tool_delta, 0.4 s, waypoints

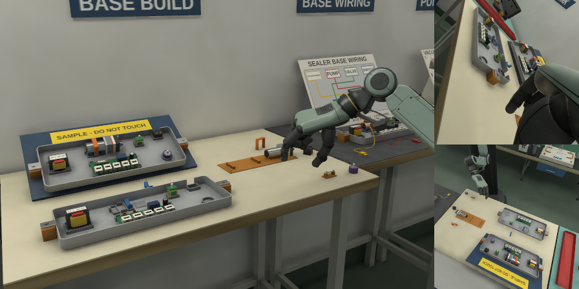R 209 356 952, -23 94 25, -97 -23 -6, 43, tips 20 14 148, 20 98 150, 8 53 89, -13 48 80. Base. Camera 439, -1 31 95, 100 2 0

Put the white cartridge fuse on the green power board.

R446368503499481447499t500500500i500500500m500500500r500500500 B500500500
